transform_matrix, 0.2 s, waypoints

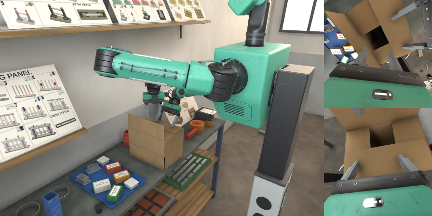R 503 9 1009, -4 72 -70, 100 5 0, 109. L 506 104 1101, 4 -1 -100, -59 -80 -1, 58. Base. Camera -259 976 1619, 58 -72 -39, -78 -63 1
right matrix: -0.038 0.999 -0.039 0.503 0.695 0.054 0.717 0.009 0.718 0.001 -0.696 1.009; gripper: 0.109
left matrix: 0.803 -0.595 0.038 0.506 -0.595 -0.804 -0.010 0.104 0.037 -0.015 -0.999 1.101; gripper: 0.058
base: 0.000 0.000 0.000

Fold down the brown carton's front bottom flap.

right matrix: -0.040 0.998 -0.038 0.502 0.702 0.056 0.710 0.008 0.711 0.002 -0.703 1.005
left matrix: 0.945 -0.313 0.096 0.494 -0.313 -0.950 -0.013 0.118 0.095 -0.018 -0.995 1.105
